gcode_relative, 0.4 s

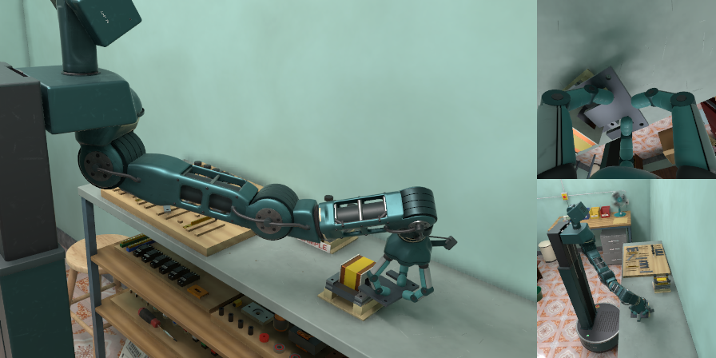R 500 -433 65, 0 3 -100, -85 -52 -2, 33, tips 0 -29 137, 14 8 137, -26 15 137. Base. Camera -315 -943 665, 61 71 -36, 77 -64 5

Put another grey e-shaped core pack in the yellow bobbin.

G91 G1 X0.4 Y-0.5 Z-4.2 A0.0 B0.0 C0.0 S18.7
